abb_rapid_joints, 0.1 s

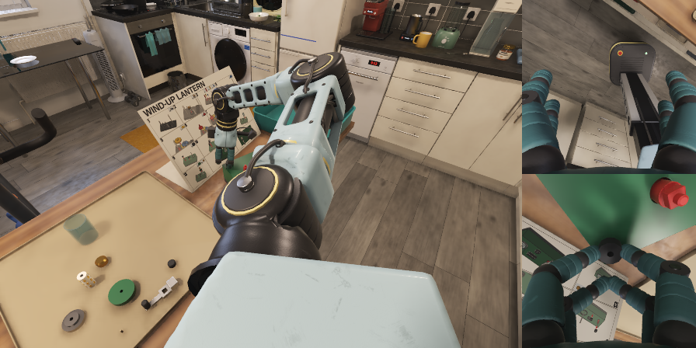R joints 66 111 -94 81 -69 60 41, 253 -670 98, 15 4 -99, -22 98 1, 17, tips 18 -15 130, 19 18 131, -19 5 126, -19 -5 126. L joints 125 68 -94 129 -61 104 -26, 328 227 344, 0 0 -100, 0 -100 0, 112, tips 19 66 131, 19 -66 131, -19 -66 131, -19 66 131. Torso joints 800. Base. Head -83 44. Camera 60 -82 624, 9 -71 -69, -99 -12 0
T_ROB_R: MoveAbsJ [66.0,111.4,-93.9,81.3,-68.9,60.0,40.8], vmax, fine, tool0;
T_ROB_R: g_MoveTo 16.8;
T_ROB_R: Set_thumb [17.8,-15.0,130.3];
T_ROB_R: Set_index [18.6,18.0,131.1];
T_ROB_R: Set_middle [-18.6,4.8,125.9];
T_ROB_R: Set_ring [-18.6,-4.8,125.7];
T_ROB_L: MoveAbsJ [125.0,67.9,-93.9,128.9,-61.3,103.5,-25.9], vmax, fine, tool0;
T_ROB_L: g_MoveTo 111.7;
T_ROB_L: Set_thumb [18.6,66.1,131.0];
T_ROB_L: Set_index [18.6,-66.1,131.0];
T_ROB_L: Set_middle [-18.6,-66.1,131.0];
T_ROB_L: Set_ring [-18.6,66.1,131.0];
Set_torso [799.7];
Set_base [0.0,0.0,0.0];
Set_head [-83.1,43.9];

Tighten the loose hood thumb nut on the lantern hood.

T_ROB_R: MoveAbsJ [64.8,111.5,-93.0,81.9,-69.5,58.8,48.6], vmax, fine, tool0;
T_ROB_R: g_MoveTo 1.9;
T_ROB_R: Set_thumb [18.0,14.5,114.2];
T_ROB_R: Set_index [18.6,-25.9,100.7];
T_ROB_R: Set_middle [-18.6,-22.9,105.1];
T_ROB_R: Set_ring [-18.6,22.6,105.3];
T_ROB_L: MoveAbsJ [124.9,67.9,-93.9,128.8,-61.4,103.5,-26.0], vmax, fine, tool0;
Set_head [-82.9,43.9];
